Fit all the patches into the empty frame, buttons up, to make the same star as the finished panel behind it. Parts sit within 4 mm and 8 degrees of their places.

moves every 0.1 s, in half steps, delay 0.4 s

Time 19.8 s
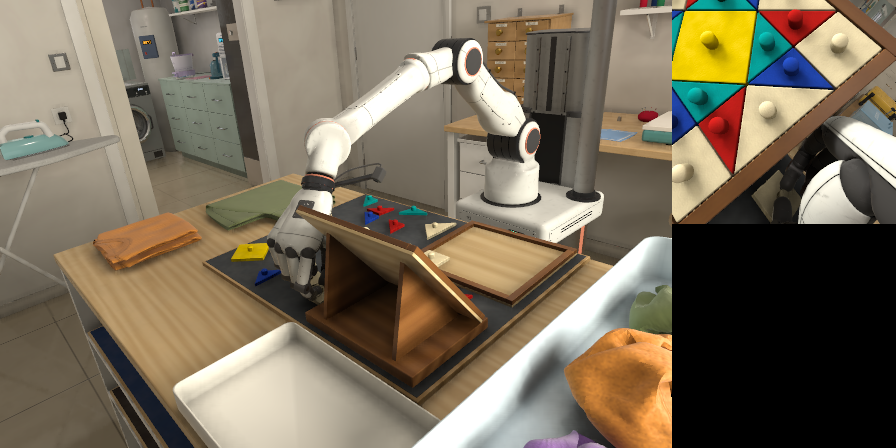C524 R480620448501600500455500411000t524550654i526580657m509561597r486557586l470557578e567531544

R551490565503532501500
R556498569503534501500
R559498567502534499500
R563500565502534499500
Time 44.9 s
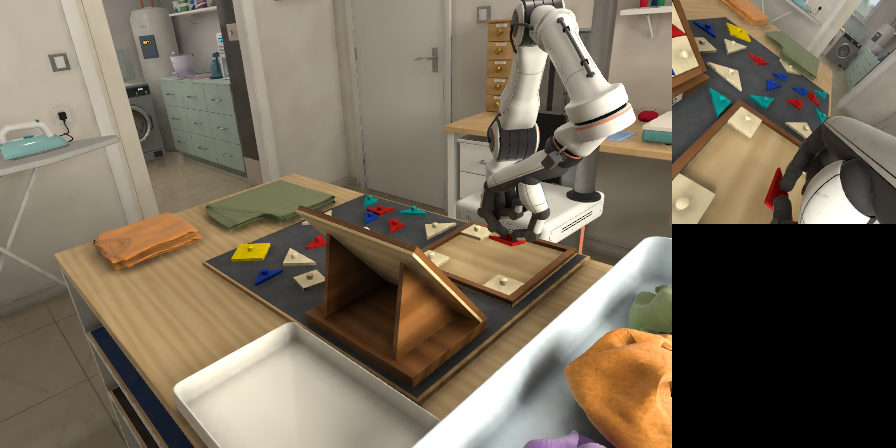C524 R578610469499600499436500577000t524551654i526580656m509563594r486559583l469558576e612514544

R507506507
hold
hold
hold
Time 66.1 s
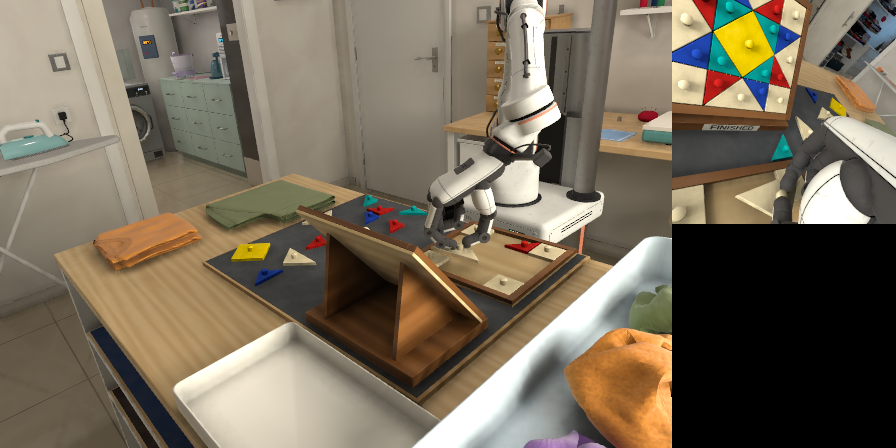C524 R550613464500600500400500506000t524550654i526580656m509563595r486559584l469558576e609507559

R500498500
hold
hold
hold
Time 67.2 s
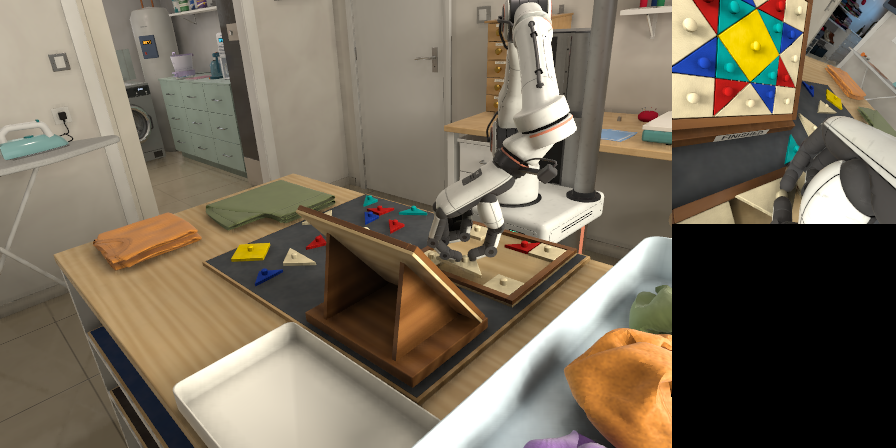C524 R551615458500600501401500516000t524550654i526580656m509563595r486559584l469558576e607511550

R499518503
R500514500
R498508501
R498502501
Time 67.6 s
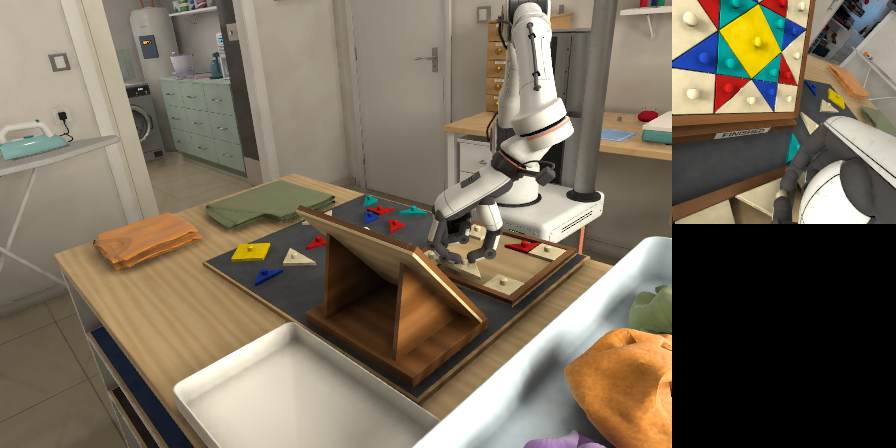C524 R550617458501600500401501515000t524550654i526580656m509563595r486559584l469558576e607511550

hold
hold
Rt500501500i500498500
Rt500500501i500500501
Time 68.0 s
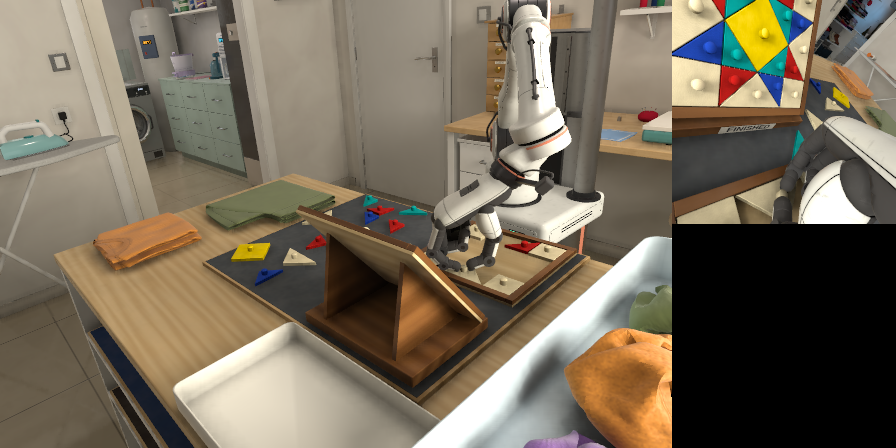C524 R550621458501600500401501514000t524550654i526580656m509563595r486559584l469558576e607512549

R501498502t500499500i500501500
Rt500498500i500502500
Rt500497499i500503499
Rt500497500i499503500
Rt500495500i499507500m500499504r500499503l500499502
Rt500497500m500499507
Rm499500508l500499502
Rt501500501m499500506r500500503l500500502
Rl500500502
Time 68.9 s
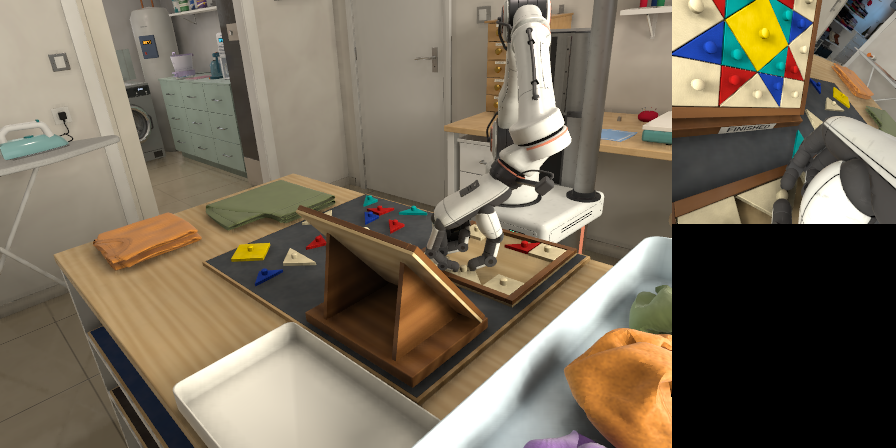C524 R550621458501600500401501514005t524547654i526583656m509563595r486559584l469558576e607512549

Rm500500502r500500503l500500502
R499494503r499500503l501500502
R499484503l501500502
R497474502r500500503l501500502
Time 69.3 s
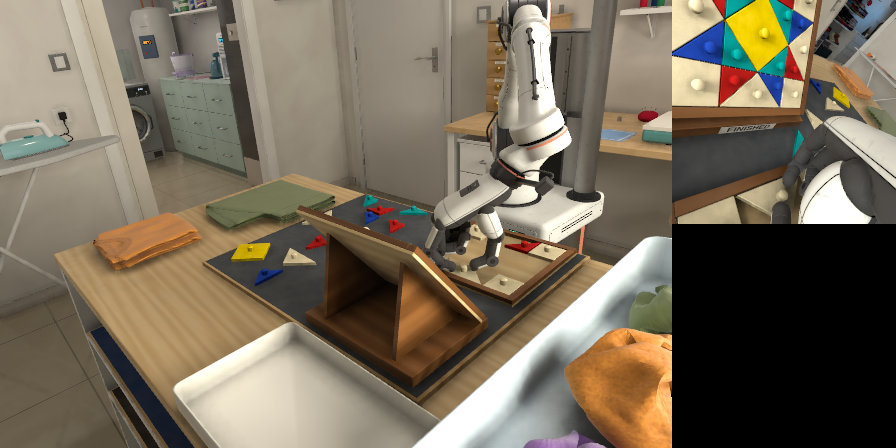C524 R550621458501600500401501514011t524544654i525590657m509562603r486558587l469557579e607512549

R493466504500498500500m500500501l500499502
R482468509500494500500r500499502
R466470514498490501500l500499501
R445482522500484500500l501499501
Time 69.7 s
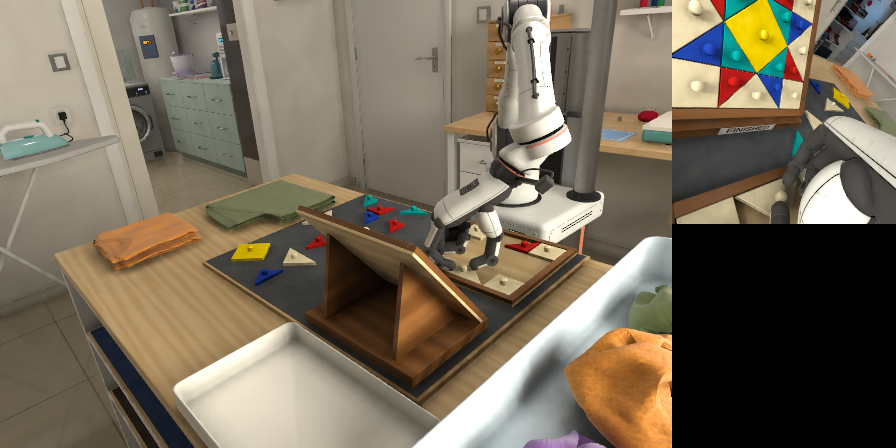C524 R550619458501600500401501514010t525544655i525590657m509561605r486558591l469557581e607512549

R427492530500478500500
R418498534498474501500l501500501
R414498536498474501500
R414496536498474501500
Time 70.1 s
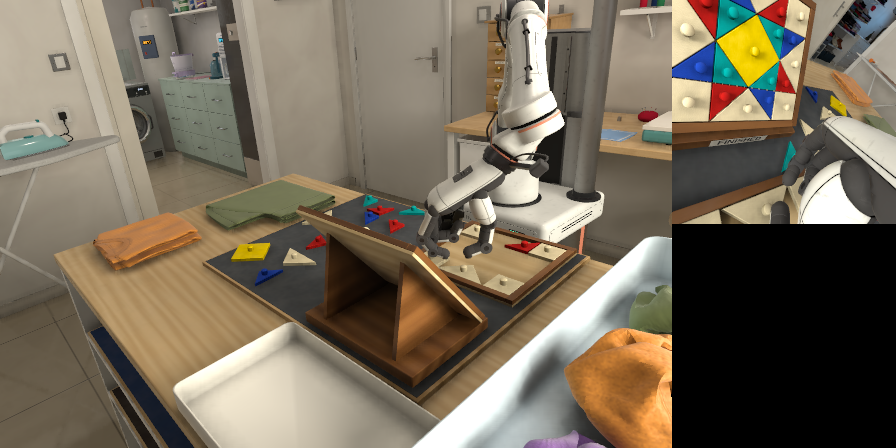C524 R546613459501600500400501510010t525544655i525590657m509561605r486557593l469556584e607510553

R411498535498474501500
R411498535499474503500
R413498534499474503500
R422504533498476501500
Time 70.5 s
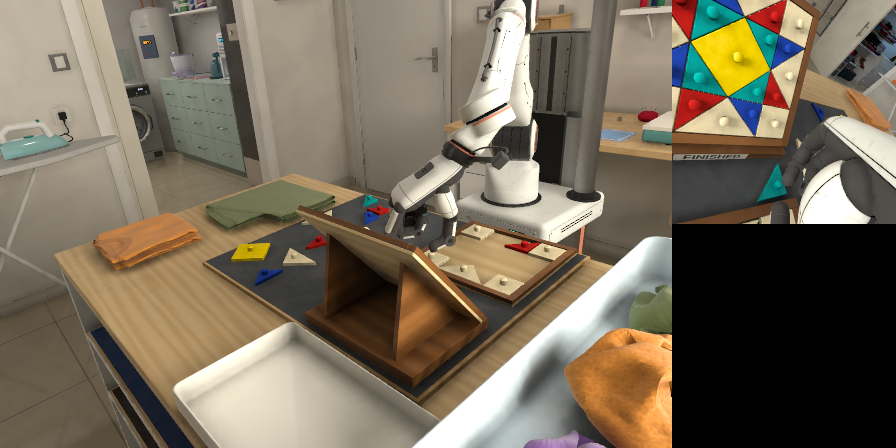C524 R529612465501600501400501491010t525544655i525590657m509561605r486557594l470555584e603508559

R433516529498480501500
R451524520498486504500
R471524513498492504500
R488518507
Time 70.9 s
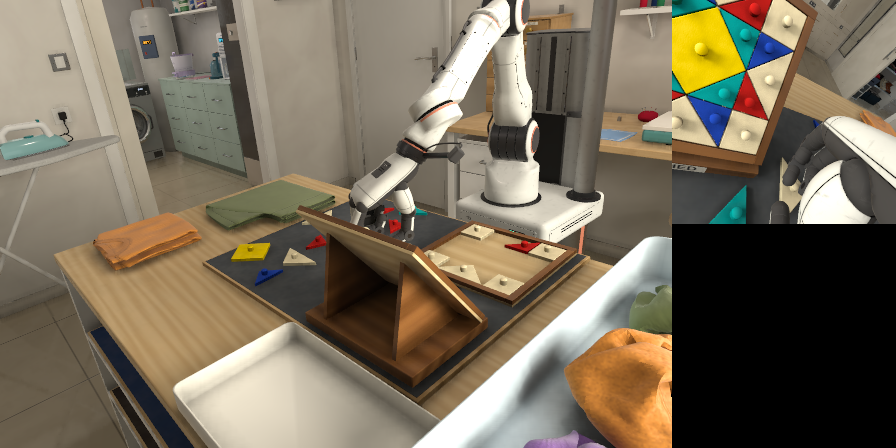C524 R511612473501600501404502472010t525544655i525590657m509561605r486557594l470556585e598508562

R496508505
R499500503
R501498502500500500500
hold
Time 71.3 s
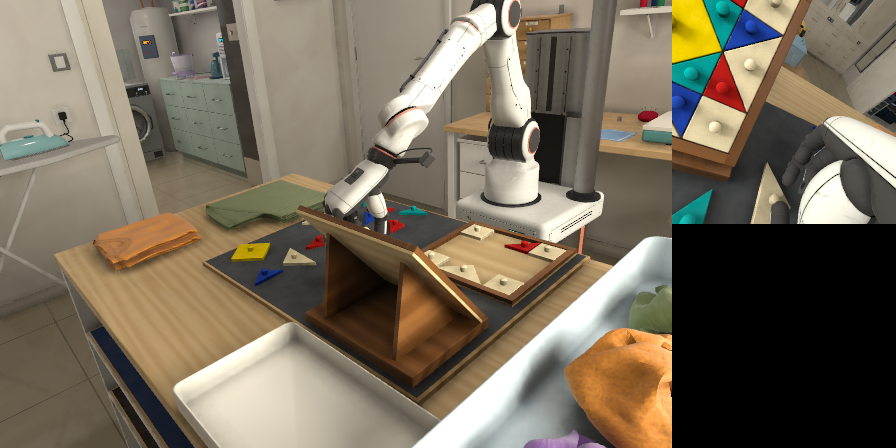C524 R500617477501600501408501461010t525544655i525590657m509561605r486557594l470556585e593509562

R501498502
hold
R501502502t500505500i501495500
R503512501
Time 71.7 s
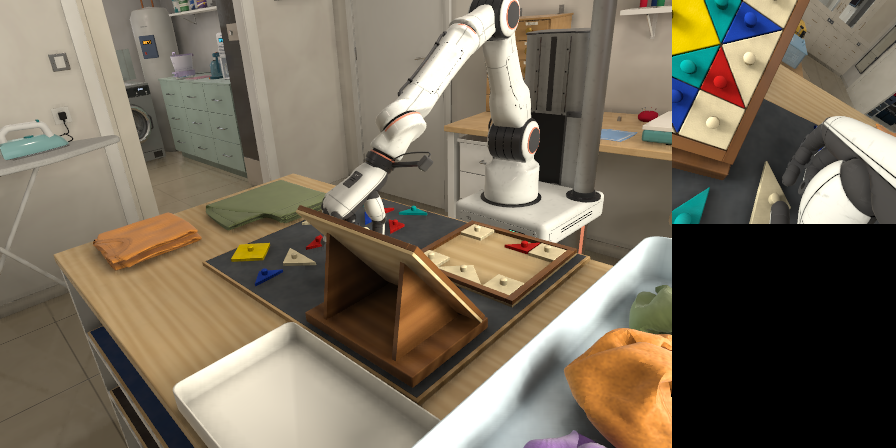C524 R499618477500600501408501460010t525544655i525590657m509561605r486557594l470556585e593510562

R503518501i500495500
R503516501t500503500i500495500
R501510502i500495500
Rt500498500i501495500
Ri501495500
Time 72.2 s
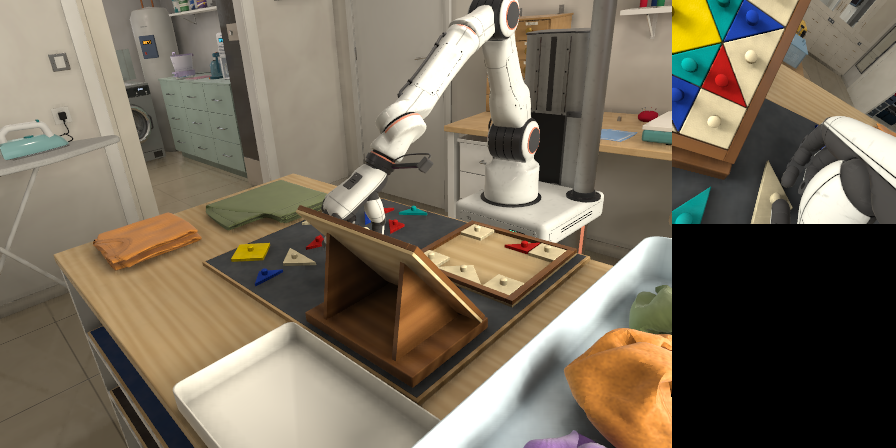C524 R499619477501600501408501460005t525547655i526586657m509561605r486557594l470556585e592510561

Rt500501499i500499499
Rt500504498i500498498m500501497r500501497l500500497
Rm500499495r500500496l501500496
Rt500504499i500497499m500500495r500500496
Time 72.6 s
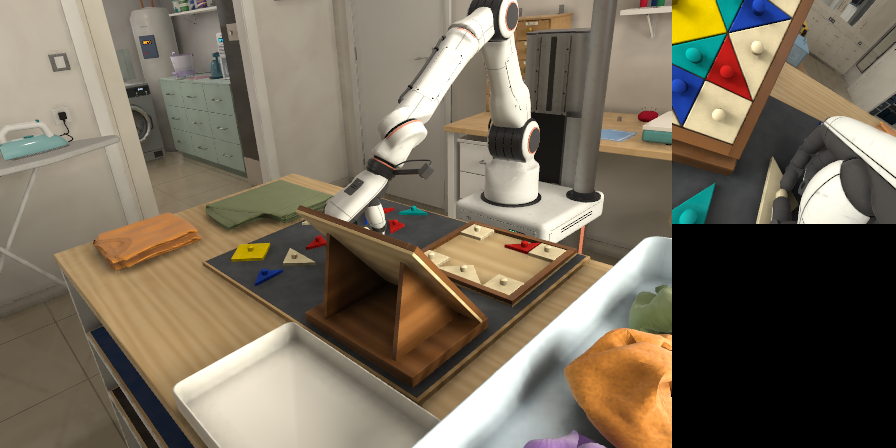C524 R499622477500600501408501460001t525548655i526581657m509561605r486557594l470556585e592510561

R501492502m500500495r500500496l501501496
R501484502m500500496r500500496
R504474502m500500496r500501496l500501497
R508468502m500501497r500501497l500501497
